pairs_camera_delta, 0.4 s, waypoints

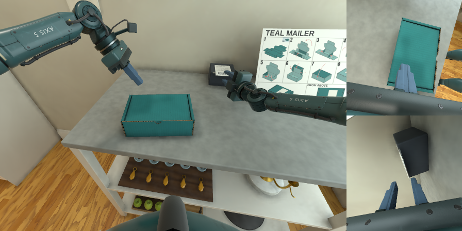R 232 -168 660, -23 -57 79, -8 82 57, 30. L -117 -117 508, 51 63 58, 2 67 -74, 0. Base. Head 0 42. Camera 407, 0 -74 -67

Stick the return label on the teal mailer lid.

R: position x=+6 y=-15 z=+40 rotation rx=+4.5 ry=+3.7 rz=-3.5 | L: position x=+0 y=+0 z=+0 grip=+1 | base forward=+0 left=+0 turn_left=+0.0 | head pan=-0.1 tilt=-0.1
